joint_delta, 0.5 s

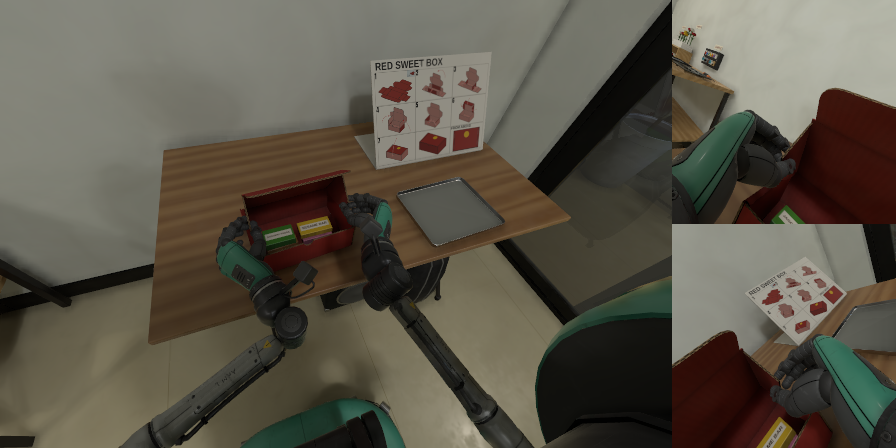R joints -12 13 -12 124 -52 -39 131, 512 -210 826, 88 34 -34, 40 -91 13, 5, tips 18 34 124, 21 57 125, 5 52 125, -12 56 120, -27 52 109. L joints 28 14 -69 95 -72 -86 153, 516 4 824, 94 -24 -23, -32 -85 -42, 0, tips 16 -39 124, 21 -57 126, 4 -50 124, -13 -56 121, -28 -50 110. Torso joints 203. Base. Head -20 41. Camera 154 -28 1245, 58 -25 -77, -33 -94 6

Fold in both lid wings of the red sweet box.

R550609518588752300288555t497472500i500529499m500532500r500529501l499536500 L500501499500501502499500t495487495i500512496m500501500r500500500l500500500 B500500500
